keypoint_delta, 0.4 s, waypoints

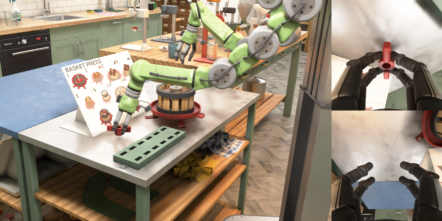R 100 416 1842, -23 96 15, -54 1 -84, 56, tips 18 -36 147, 18 36 146, -18 36 146, -18 -36 146. L -170 592 1347, -34 94 1, -4 0 -100, 11, tips 19 13 145, 18 -14 146, -18 -12 146, -18 12 146. Base. Camera 630, 1 36 93, 100 -2 0

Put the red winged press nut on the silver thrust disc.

R501500500502499504497499496t500500500i500501500m500500500r500500500 L536446528498499532507499509t499481490i500530484m500531483r500470483 B500500500
